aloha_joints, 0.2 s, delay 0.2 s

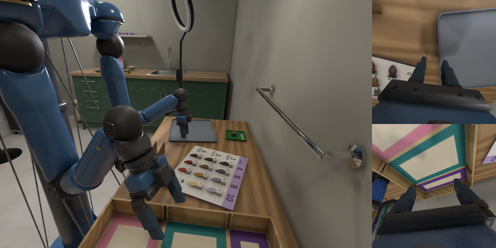R joints 15 5 137 0 -114 0, 462 -316 190, 44 -12 -89, 25 97 0, 94. L joints 21 -2 123 0 -114 -27, 398 335 68, 11 4 -99, 12 99 5, 38. Torso joints 638. Base. Camera 539 -616 540, -13 91 -39, 99 15 2
[0.363, -0.042, 2.151, 0.007, -1.990, -0.478, 0.40, 0.255, 0.081, 2.385, -0.004, -1.996, -0.002, 1.00, 0.638, 0.000, 0.000, 0.000]

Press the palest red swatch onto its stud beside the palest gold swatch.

[0.675, 0.056, 2.041, 0.004, -1.990, -0.718, 0.40, 0.254, 0.081, 2.385, -0.006, -1.996, -0.001, 1.00, 0.638, 0.000, 0.000, 0.000]
